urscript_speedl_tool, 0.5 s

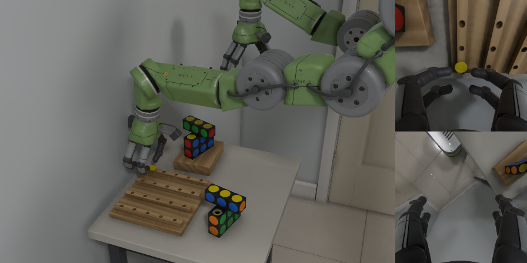R 132 552 1240, 0 100 0, -88 0 -48, 126, tips 18 -74 147, 18 74 147, -18 74 147, -18 -74 147. L -152 703 999, -13 99 5, -38 0 -92, 30, tips 18 23 130, 18 -23 131, -18 -23 130, -18 23 131. Base. Camera 1518, -1 52 86, 100 2 0

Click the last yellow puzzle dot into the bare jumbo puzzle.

speedl(in_tool([0.000, 0.000, 0.000, 0.00, 0.00, 0.00]), a=5) # right
rq_move(0) # right
set_thumb([0.000, 0.000, 0.000]) # right
set_index([0.000, 0.000, 0.000]) # right
set_middle([0.000, 0.000, 0.000]) # right
set_ring([0.000, 0.000, 0.000]) # right
speedl(in_tool([0.001, -0.002, 0.006, 0.00, 0.01, -0.01]), a=5) # left
rq_move(197) # left
set_thumb([0.000, -0.002, 0.001]) # left
set_index([0.000, 0.004, 0.000]) # left
set_middle([0.000, 0.000, 0.000]) # left
set_ring([0.000, -0.003, 0.000]) # left
set_base([0.000, 0.000, 0.000])
